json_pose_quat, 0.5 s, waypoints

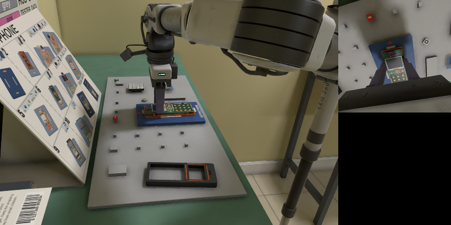R 629 -150 44, 1 0 -100, 0 -100 0, 46. Camera 702 520 381, -13 -87 -47, -99 14 3
{"arm": {"position": [0.629, -0.150, 0.044], "rotation": [0.002, 1.000, -0.001, 0.003], "gripper": 0.046}}

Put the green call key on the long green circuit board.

{"arm": {"position": [0.642, -0.177, 0.064], "rotation": [0.002, 0.999, -0.053, 0.003]}}
